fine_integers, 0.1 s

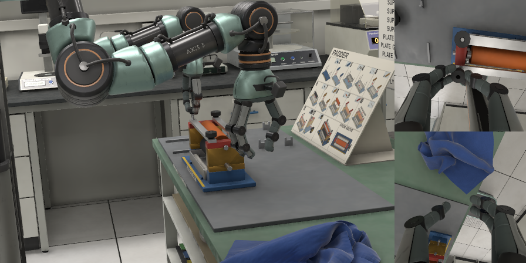R 420 -339 1016, 0 0 -100, -93 -36 0, 36, tips 0 -27 145, 12 26 147, -12 26 147. L 410 225 988, -1 3 -100, 6 -100 -3, 16, tips 0 15 145, 12 -16 146, -12 -20 146. Base. Camera 84 -1488 1332, 19 96 -23, 98 -20 -5
42040,-33938,101590,25916,-17693,45,3610,0,-2708,14518,1151,2581,14661,-1152,2644,14686,41044,22468,98804,-31129,-861,200,1558,0,1493,14469,1151,-1560,14579,-1151,-1991,14590,0,0,0

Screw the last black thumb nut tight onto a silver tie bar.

42075,-33958,101563,25911,-17689,38,3613,0,-2648,14512,1152,2570,14667,-1151,2634,14692,41017,22487,98231,-31125,-864,204,94,0,-788,13371,1152,172,13813,-1151,87,13711,4,9,-2
